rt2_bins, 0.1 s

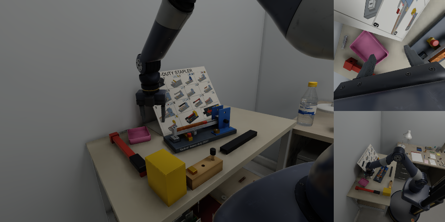R 612 126 92, 17 -3 -99, -46 -89 -5, 71. Camera 23 268 318, 90 -31 -31, -35 -93 -8

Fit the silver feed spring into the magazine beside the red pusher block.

0 142 143 126 124 125 154 90
